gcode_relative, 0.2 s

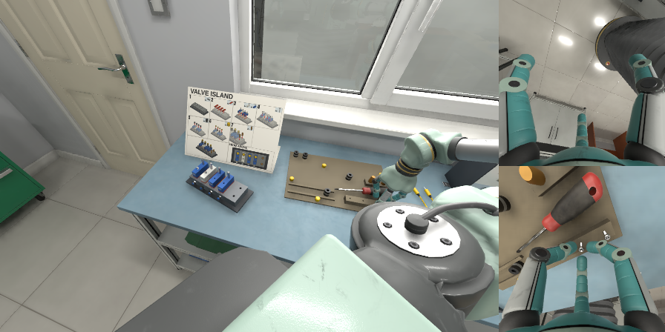R 113 -649 828, 1 0 -100, -93 36 0, 18, tips 0 -17 147, 15 8 147, -15 9 147. L 310 329 1098, 0 0 -100, 0 -100 0, 142, tips 0 82 147, 71 -41 147, -71 -41 147. Base. Head -38 46. Camera 86 -50 1391, 55 -43 -72, -61 -79 0

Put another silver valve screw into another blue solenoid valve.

T1 G91 G1 X0.2 Y-0.4 Z-7.6 A0.0 B0.0 C0.0 S18.9
T2 G91 G1 X0.1 Y-0.4 Z0.1
